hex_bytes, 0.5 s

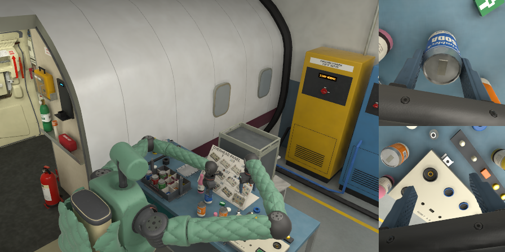R 385 1207 1520, 0 100 0, 97 0 26, 76. L 170 1373 1685, 0 100 0, 26 0 -97, 51. Base. Camera 1447, 1 46 89, 100 -3 0

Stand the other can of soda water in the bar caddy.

8008008008008008004EF7E17F25ED8008008009AC800800800
